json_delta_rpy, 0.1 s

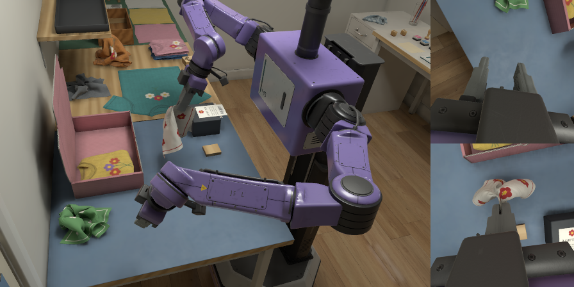R 395 -97 243, 39 -1 -92, -2 -100 0, 2. L 572 263 197, 24 -43 -87, -57 -79 23, 40. Base. Camera 631 825 896, -28 -71 -64, -95 31 7

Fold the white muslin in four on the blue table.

{"right": {"grip": 0.00}}
